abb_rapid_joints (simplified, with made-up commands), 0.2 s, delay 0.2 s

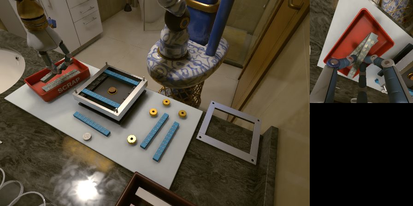R joints 18 31 2 79 -1 70 -120, 563 -142 81, 1 1 -100, -25 97 0, 15, tips 0 -20 147, 13 9 145, -7 8 148. Torso joints 401. Camera 722 414 481, -51 -39 -77, -65 76 4
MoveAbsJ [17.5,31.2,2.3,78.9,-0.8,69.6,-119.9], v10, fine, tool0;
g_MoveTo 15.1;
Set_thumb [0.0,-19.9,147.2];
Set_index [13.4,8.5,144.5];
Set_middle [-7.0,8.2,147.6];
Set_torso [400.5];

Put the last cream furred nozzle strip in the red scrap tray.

MoveAbsJ [17.8,31.4,2.5,79.2,-1.3,68.9,-121.6], v10, fine, tool0;
g_MoveTo 0.3;
Set_thumb [0.0,-13.1,144.8];
Set_index [12.7,7.9,144.2];
Set_middle [-1.4,0.8,143.8];
